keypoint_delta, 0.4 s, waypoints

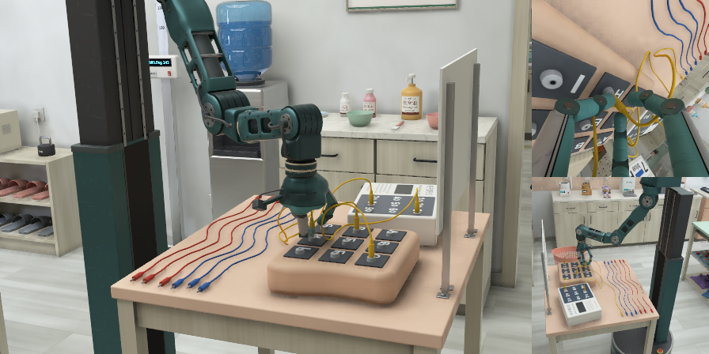R 76 445 1372, 15 79 60, 22 -62 76, 21, tips 0 -17 151, 17 10 152, -18 10 152. Base. Camera 552, -1 24 97, 100 4 0

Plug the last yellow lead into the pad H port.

R501494500505490514501493506t500497502i496497500m504498501
